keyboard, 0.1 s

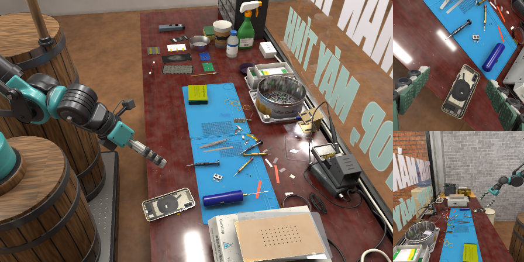R -127 669 604, 59 81 9, 59 -35 -73, 92. Camera 802, 0 69 73, 100 0 0

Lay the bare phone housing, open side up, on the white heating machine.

> d1 f7 s11 i3 e3 j1
